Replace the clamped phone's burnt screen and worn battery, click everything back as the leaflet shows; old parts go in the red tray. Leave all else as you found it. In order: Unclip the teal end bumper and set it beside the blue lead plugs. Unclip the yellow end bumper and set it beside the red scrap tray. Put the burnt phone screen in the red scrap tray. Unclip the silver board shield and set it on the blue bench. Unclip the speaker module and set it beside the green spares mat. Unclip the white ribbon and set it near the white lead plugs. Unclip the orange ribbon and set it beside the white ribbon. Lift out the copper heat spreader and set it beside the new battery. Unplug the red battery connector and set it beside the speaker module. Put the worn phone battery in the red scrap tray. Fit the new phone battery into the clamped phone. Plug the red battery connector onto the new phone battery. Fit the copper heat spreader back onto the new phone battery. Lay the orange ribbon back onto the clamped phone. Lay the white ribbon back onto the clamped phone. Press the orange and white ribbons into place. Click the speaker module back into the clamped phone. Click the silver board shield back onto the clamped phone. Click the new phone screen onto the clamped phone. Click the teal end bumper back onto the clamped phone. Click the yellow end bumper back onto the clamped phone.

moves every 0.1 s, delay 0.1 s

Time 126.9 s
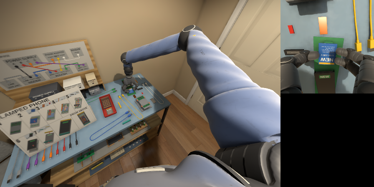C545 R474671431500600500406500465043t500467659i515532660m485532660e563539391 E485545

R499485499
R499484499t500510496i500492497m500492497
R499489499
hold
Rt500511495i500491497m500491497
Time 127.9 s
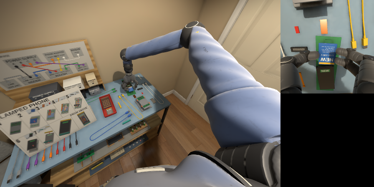C546 R474664431500600500406500465043t500467659i515532661m485532661e564535390 E485545

R518472474500497500500t500514494i500488496m500488496e524481494
R525480465500496500500e533486493
R530492459499496499500e536494493
R532498457499496499500e538497492
R532500456499496500500e538499491
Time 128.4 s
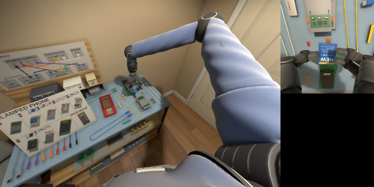C545 R485655416500600500408500460043t500467659i515532661m485532661e578527387 E485545

R531499456499496500500
R531499456499496499500
R530499458499496499500
R528501461499496500500e530503490
R520507472498497500500e521504493
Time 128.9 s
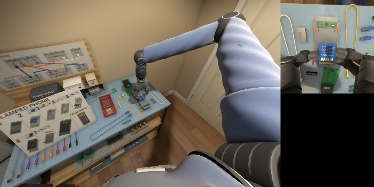C545 R501655394500600501412500453043t500467659i515532661m485532661e597526382 E485545

R511511484
R503509493
R501503497
hold
hold
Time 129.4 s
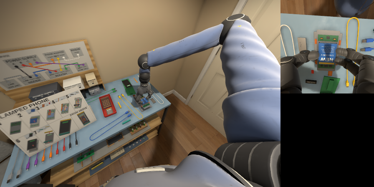C545 R506659387500600499412499452043t500467659i515532661m485532661e602528380 E485545

hold
hold
R499504499
R499510499
R499511499501500500500
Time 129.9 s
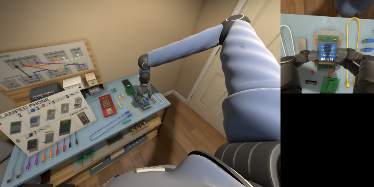C545 R506660387500600499412499452043t500467659i515532661m485532661e602528380 E485545

R499508499
R499507499
R499507499
R499508499
R499510499
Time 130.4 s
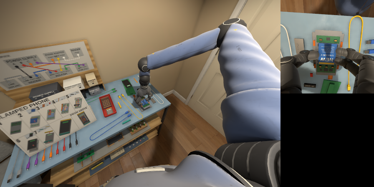C545 R505664388500600500412500452043t500466659i515532660m485532660e602531381 E485545

R500510499
R500509500
R500504500
R500499499500500500500
R500497499
R500496499
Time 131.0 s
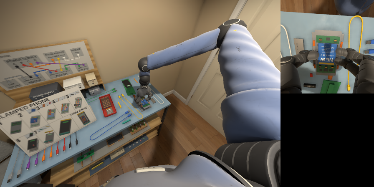C545 R506664388499600500413499452043t500466659i515532660m485532660e602532381 E485545

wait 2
R499497499t500511495i500491496m500491496
Rt500504499i500497499m500497499
Rt500499500i500501500m500501500
R499498499t500498500i500503500m500503500
Rt500496499i500504501m500504501
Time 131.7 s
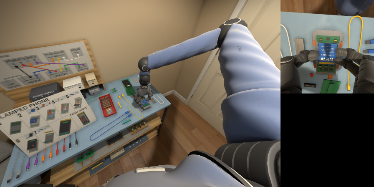C545 R506663387499600500412499452043t500466660i515532661m485532661e603532380 E485545

Rt500495502i500504502m500504502
Rt500497501i500502501m500502501
Rt500499501
R500498499t500501500
R500492499e502494498
R499485501
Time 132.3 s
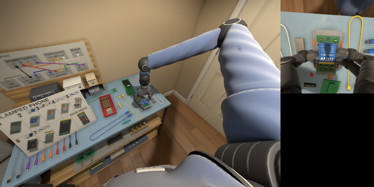C545 R506663387499600500413499452051t500462661i515536662m485536662e602531380 E485545

R498481512
R497482527
R497489541
R496495550e489498504
R495499553e483499506
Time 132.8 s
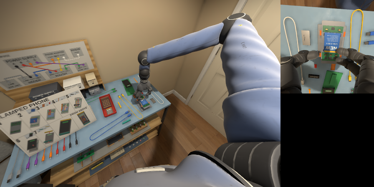C545 R505656398499600500413499452050t500463661i515536662m485536662e602527380 E485545

R495501552501499499500
R496512546
R497522537
R498527522
R499523509
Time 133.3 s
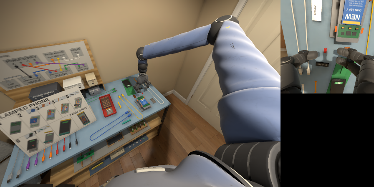C545 R504661423500600499413499451050t500463661i515536662m485536662e593530384 E485545

R499513501
hold
hold
hold
R499504499501501500500t500504498i500496498m500496498e498502501
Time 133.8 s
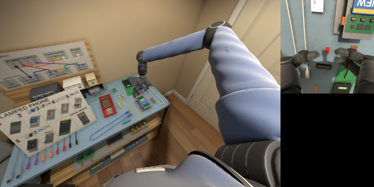C545 R504668426500600500413500451050t500463661i515536662m485536662e591534385 E485545

R500510499t500512498i500488498m500488498
R500511499t500511498
R500509499t500508499i500488499m500488499
R499506499t500505500i500495500m500495500
R499506498t500502500i500495500m500495500
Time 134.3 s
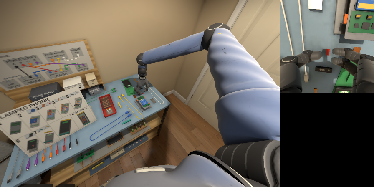C545 R504672426500600500413500452027t500474659i515524660m485524660e591536385 E485545

R499505499t500501500i500497500m500497500
R500504499t500502500
R500502499t500499500i500499500m500499500
Rt500503498i500497499m500497499
Rt500506497i500494498m500494498
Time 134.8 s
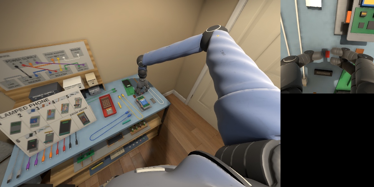C545 R504675426500600500413500452019t500477659i515519660m485519660e590538386 E485545

Rt500508496i500493497m500493497
Rt500505499i500496499m500496499
Rt500501500
R500499499t500499503i500500502m500500502
Rt500502503i500498502m500498502
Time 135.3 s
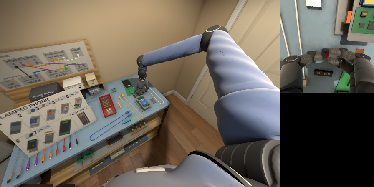C545 R504675426500600500413500452006t500484656i515513658m485513658e590538386 E485545

Ri500497502m500497502
Rt500503502i500501501m500501501
Rt500503501
Rt500503501
Rt500503502
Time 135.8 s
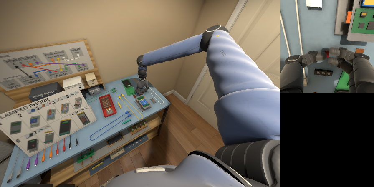C545 R504675426500600501413500452002t500488657i515513660m485513660e590538386 E485545

hold
Rt500498501i500499500m500499500
R499498499t500498500i500497499m500497499
R499495499t500500499i500496498m500495498
R499492499t500502499i500496498
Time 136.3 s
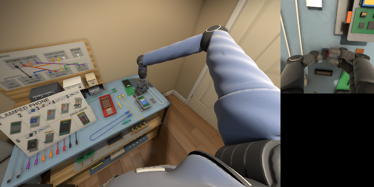C545 R504675426500600500413500452000t500490657i515513660m485513660e590538386 E485545

R499490498t500503499
R499488498i500498499m500498499
R499488498i500498500
R499492499t500501500m500498500
R499496499t500502500m500498500
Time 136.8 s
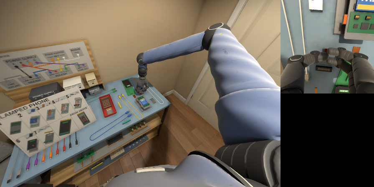C545 R504670426500600501413500452000t500493656i515509658m485508658e591536385 E485545

Ri500498500
Rm500498499
Rm500498500
Rt500499501i500500501m500500501
Rt500498501i500501501m500501501
R500496499t500492502i500507501m500507501
R500495499t500484502i500515501m500515501
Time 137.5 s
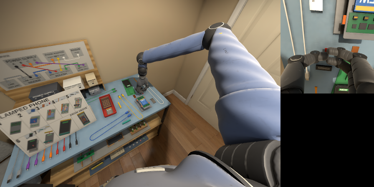C545 R504670426500600500413500452000t500492658i515508660m485508660e591536385 E485545

R500494499t500481502i500517500m500517500
R499495498
hold
Rt500498499
Rm500501500
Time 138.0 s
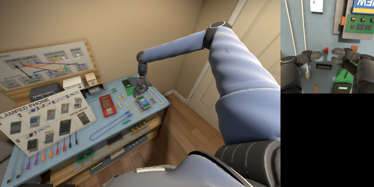C545 R504668426500600501413500452032t500472660i515526660m485526660e592535385 E485545

R500498499
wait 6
R501505499t500506500i500495500m500495500
R502512500499500500500
R502514500i500495500m500495500
R500511500t500503500i500496500m500496500
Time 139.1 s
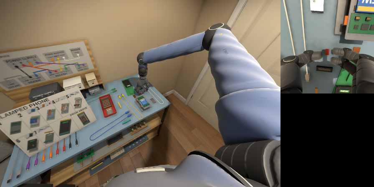C545 R504671426500600499413500451023t500477659i515522660m485522660e592536385 E485545

R500508500i500497500m500497500
R500506499t500499499i500499500m500499500
R500503499t500504497i500495498m500495498
Rt500501499i500499500m500499500
Rt500504499i500497499m500497499
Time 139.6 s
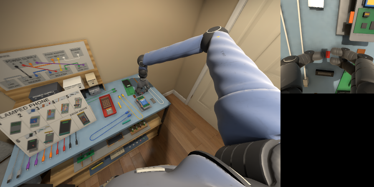C545 R505675426500600499413500452015t500480657i515517659m485517659e591539386 E485545

Rt500500501i500502501m500502501
R499499498t500502501i500497501m500497501
Rt500504501i500496501m500496501
R498500499
Rt500504500i500496500m500496500
R499500499t500504500i500496500m500496500
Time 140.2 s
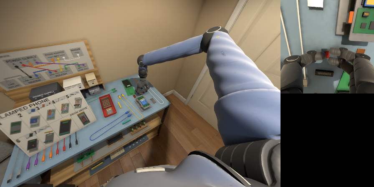C545 R504675426500600500413500452006t500485658i515513659m485513659e591540386 E485545

Rt500499500i500501500m500501500
Rt500500499i500499499m500499499
Rt500502498i500498499m500498499
Rt500504498i500497499m500497499
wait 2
R500497499i500496499m500496499
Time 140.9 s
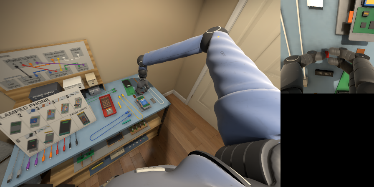C545 R504675426500600500413500451005t500485658i515513659m485512659e591540386 E485545

R501495499
R500492499
R500490499
R499488499e497494500
R499487499
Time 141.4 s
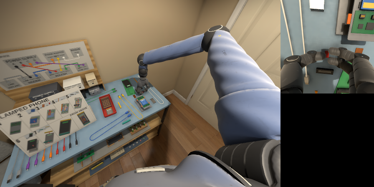C545 R505673426500600500413500452005t500485658i515512660m485512660e592538385 E485545

R499491499
R500496499
hold
hold
R499490498t500506497i500495497m500495497
R499479495t500509495i500492496m500492496
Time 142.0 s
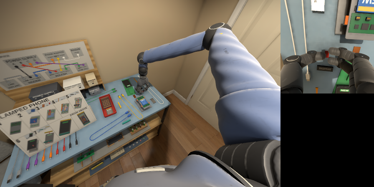C545 R505670426500600499413500452005t500485658i515512660m485512660e592536385 E485545

R498469486t500511494i500491495m500491495
R496466474
R495474461e507486495
R494485452500500499500e506490496
R493495448e504497498
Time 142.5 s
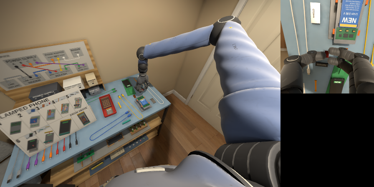C545 R503657417500600500412500452004t500485659i515512660m485512660e596529382 E485545

R493499451e504501499
R495504464
R496508478
R498506489
hold
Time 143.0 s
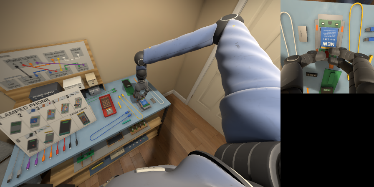C545 R501658397501600500413501452004t500485659i515512660m485512660e597528382 E485545

hold
hold
R499503500t500509495i500493497m500493497
R498508500500499500500t500507496i500494498m500494498
R498509500t500506496i500496498m500495498
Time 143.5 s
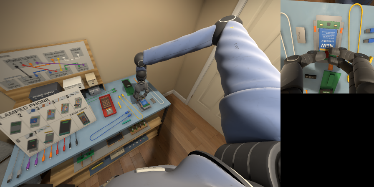C545 R501660396501600500413500451004t500485659i515512660m485512660e597529382 E485545

R499506499t500505497m500496498
R500504499i500497498m500497498
R500503498t500504497
R499501499
Rt500503498i500498499m500497499
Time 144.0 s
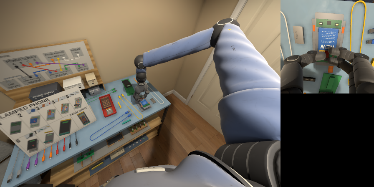C545 R500663396500600500413500451005t500485659i515512660m485512660e596532383 E485545

Rm500498499
hold
Rt500502499
Rt500501500i500499500m500499500
Rt500499500i500501500m500501500
Rt500498500i500502500m500502500
Rt500496500i500504500m500504500
Rt500495500i500506500m500505500
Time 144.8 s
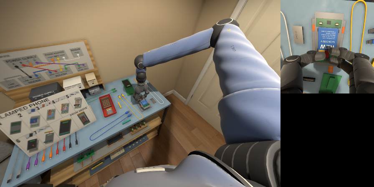C545 R500663396500600500413500451007t500483659i515512660m485513660e596532383 E485545

Rt500491500i500511500m500509500
Rt500494500i500511500
Ri500506500
Ri500501500
Rt500501500
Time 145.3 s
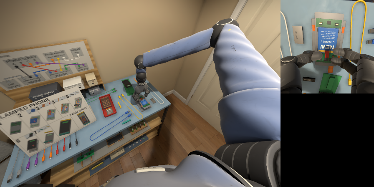C545 R500663396500600500413500451025t500475658i515523659m485522660e596532383 E485545

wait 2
R499494499
R500488498500500501500m500501500
R502486497499500503500
R505488495498500504500
R506493494497500505500e521501492
